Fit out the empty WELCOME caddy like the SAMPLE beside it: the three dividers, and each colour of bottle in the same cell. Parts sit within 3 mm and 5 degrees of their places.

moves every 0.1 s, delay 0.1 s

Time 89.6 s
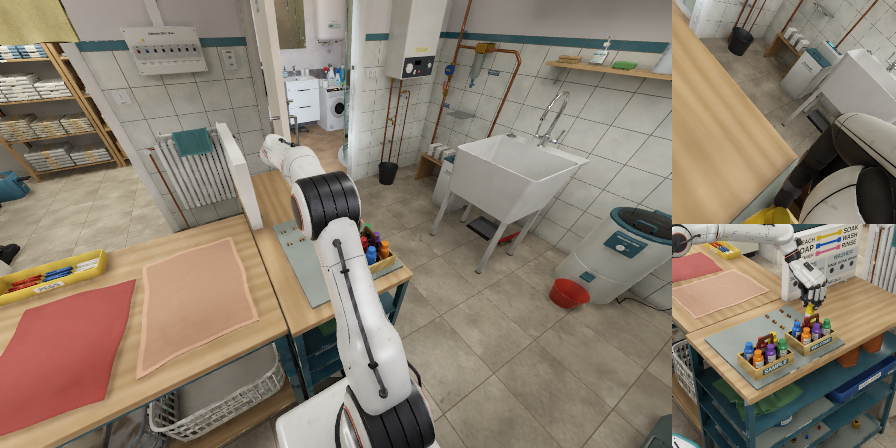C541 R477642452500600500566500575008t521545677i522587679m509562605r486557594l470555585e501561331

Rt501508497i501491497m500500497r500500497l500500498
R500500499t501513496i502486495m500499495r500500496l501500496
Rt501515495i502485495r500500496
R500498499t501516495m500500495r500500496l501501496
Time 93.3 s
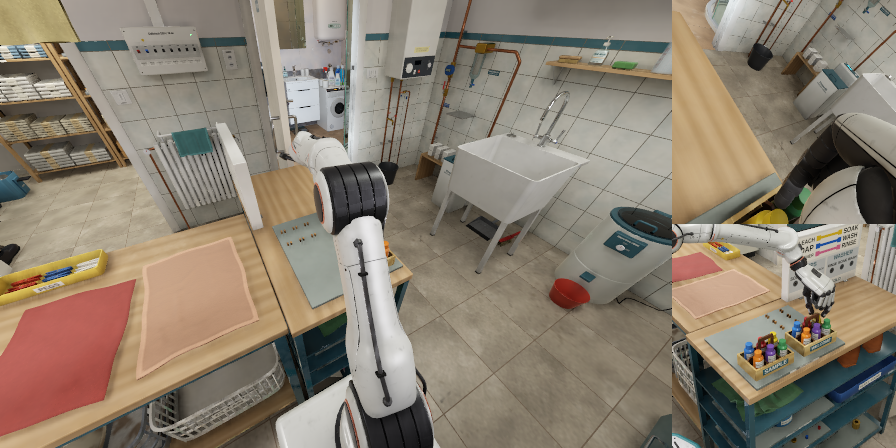C541 R496638454502600500553499585015t521541676i522591678m510563591r486559581l469559573e511554326

R511457477m499499505l501499504
R517458466500500501500i500501500m500496507r500500505l502497505
R521465459m500498506r500500503l501498504
R522471456r500500503l501498504
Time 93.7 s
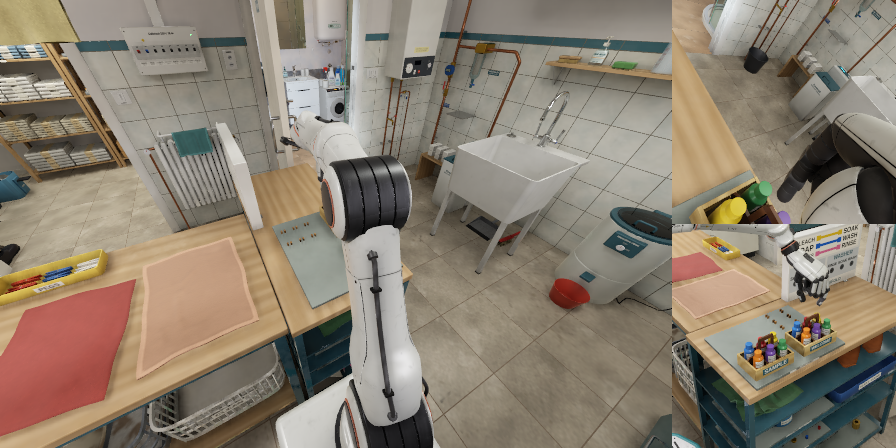C541 R502619441501600501553499585022t521536676i522598678m509560601r486557589l470555580e516544310

R520477458r500500503
R515485468499500501500m500501502r500500503l500500502
R512491477r500500503l500501502
R507496488m500501502
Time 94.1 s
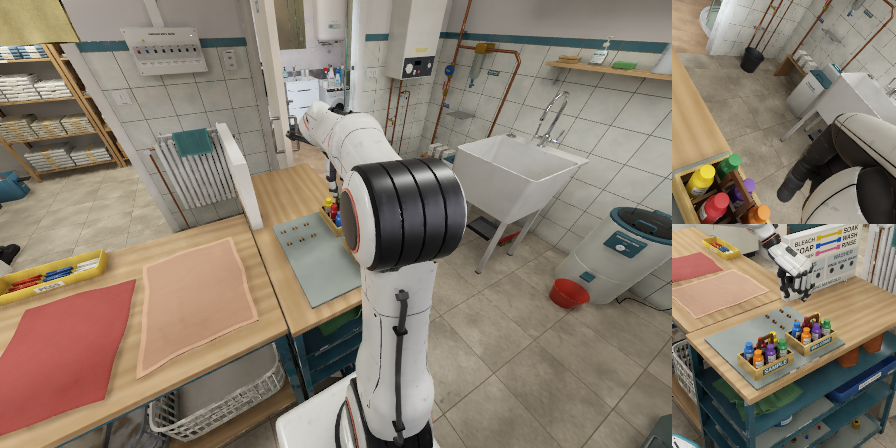C541 R508612428499600502553499585022t521536676i522598678m509560603r486557592l470554583e520539297

Rm500502502
hold
hold
hold
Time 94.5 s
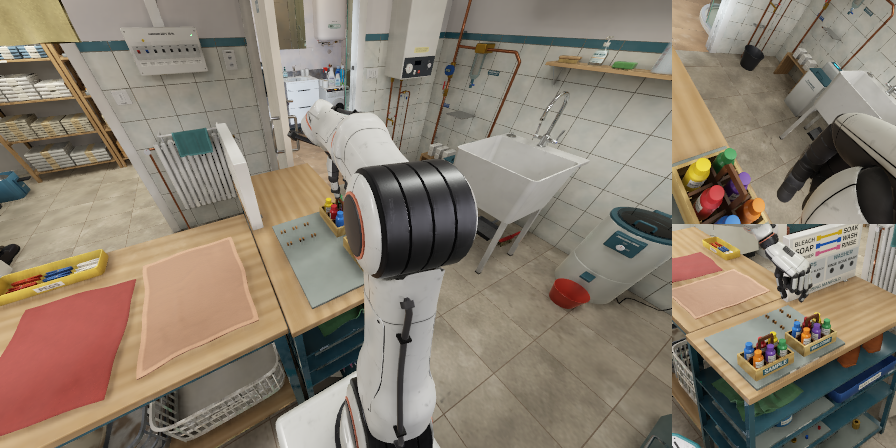C541 R510612426500600501553500585023t521536676i522598678m509562605r486557594l470555584e521538294

hold
hold
hold
hold
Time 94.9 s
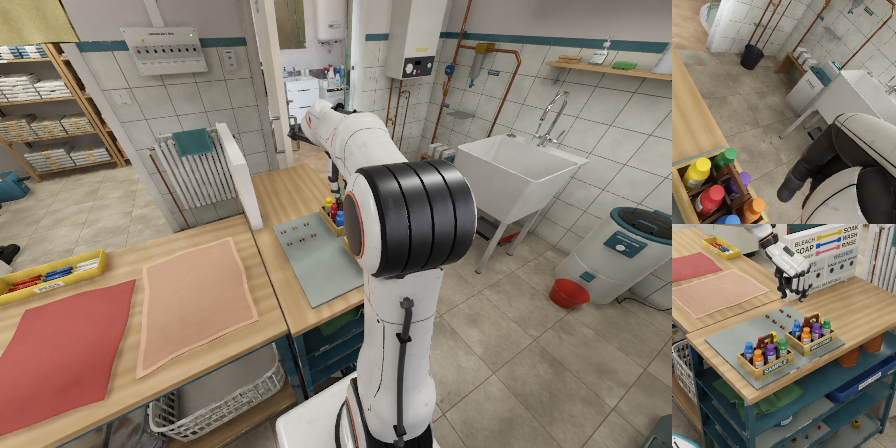C541 R510612426500600500553500585023t521536676i522598678m509562605r486557594l470555584e521538295

hold
hold
hold
hold
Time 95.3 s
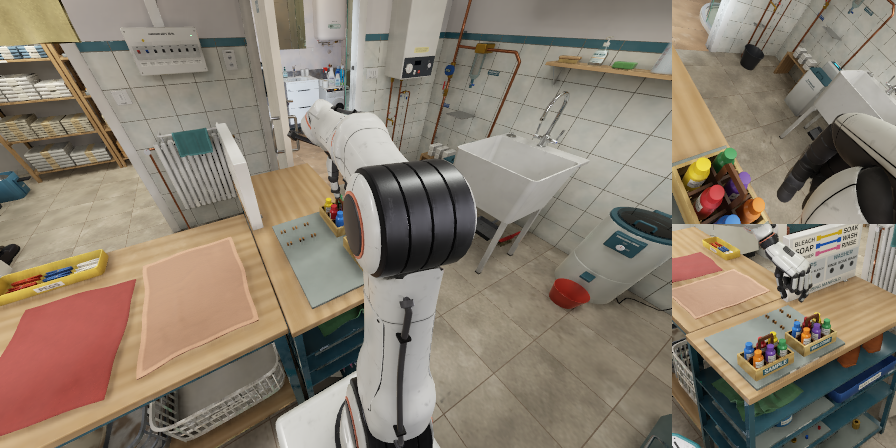C541 R510612426500600500553500585023t521536676i522598678m509562605r486557594l470555584e521538295

done
